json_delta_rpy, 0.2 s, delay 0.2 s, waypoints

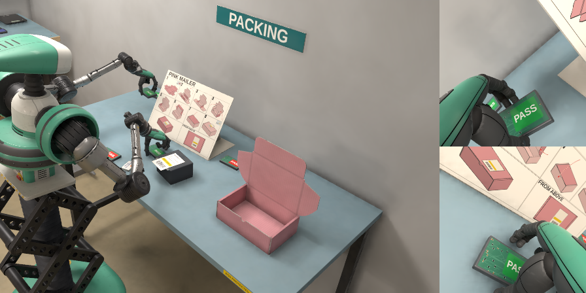R 496 -76 865, 2 0 -100, 99 -15 2, 77, tips 15 1 125, 23 92 126, 6 93 125, -10 40 67, -21 39 60. L 720 264 968, 3 -1 -100, -99 13 -3, 51, tips 15 -10 124, 24 -75 125, 7 -75 125, -10 -42 56, -22 -41 51. Base. Camera -485 -1328 1911, 63 56 -54, 69 -72 6

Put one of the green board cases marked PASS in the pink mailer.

{"right": {"position": {"x": -1.3, "y": 0.2, "z": -0.7}, "rotation": {"roll": -0.1, "pitch": -0.2, "yaw": 0.0}, "grip": 0.71, "thumb": {"thumb_x": 0.0, "thumb_y": 4.3, "thumb_z": 0.0}, "index": {"index_x": 0.0, "index_y": -4.0, "index_z": 0.0}, "middle": {"middle_x": 0.0, "middle_y": -5.0, "middle_z": 0.0}, "ring": {"ring_x": -0.1, "ring_y": 0.1, "ring_z": -0.5}, "little": {"little_x": 0.3, "little_y": 0.0, "little_z": 0.1}}, "left": {"position": {"x": 0.5, "y": -0.1, "z": -0.7}, "grip": 0.38, "thumb": {"thumb_x": 3.0, "thumb_y": -22.0, "thumb_z": -3.0}, "index": {"index_x": -1.3, "index_y": 11.6, "index_z": -2.8}, "middle": {"middle_x": -0.4, "middle_y": 10.6, "middle_z": -2.9}, "ring": {"ring_x": 0.0, "ring_y": -1.0, "ring_z": -1.0}, "little": {"little_x": 0.8, "little_y": 1.3, "little_z": 1.3}}, "base": {"forward": 0.0, "left": 0.4, "turn_left": 0.0}}
